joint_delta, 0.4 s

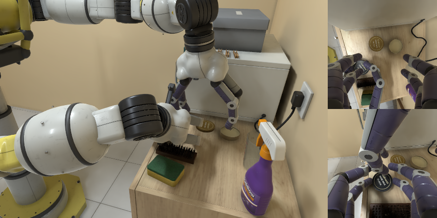R joints 58 0 -32 56 76 -81 29, 873 134 44, -3 81 -59, 100 4 0, 41, tips 29 -36 232, 29 31 231, -29 47 234, -29 -48 234. L joints 91 8 -84 49 -105 93 38, 960 159 103, 15 12 -98, 99 -3 14, 139, tips 29 83 235, 29 -82 235, -29 -83 235, -29 82 235. Torso joints 544. Camera 1096 -485 501, -36 79 -51, 91 42 1

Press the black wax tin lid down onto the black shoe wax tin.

R500500500501500500500501t500500500i500500500m500484496r500516497 L483506502512503471447501t500500500i500500500m500500500r500500500
